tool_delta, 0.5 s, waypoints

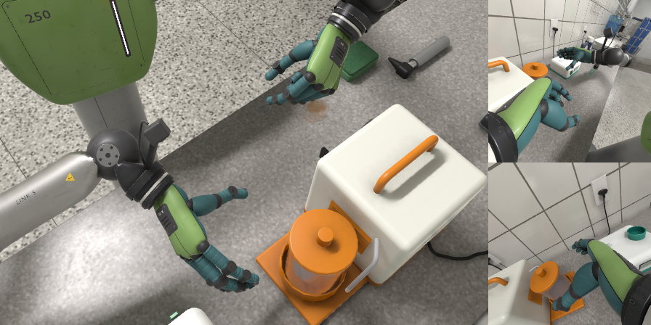R 9 646 250, 87 48 8, 9 0 -100, 96, tips 15 -20 119, 21 114 119, 4 114 121, -13 115 117, -28 112 97. L 52 619 501, -76 64 -1, -2 0 100, 22, tips 15 -21 125, 16 -73 126, 6 -43 74, -10 -40 66, -21 -39 59. Camera 1764, 1 87 50, 100 -1 0

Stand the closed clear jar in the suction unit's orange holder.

done
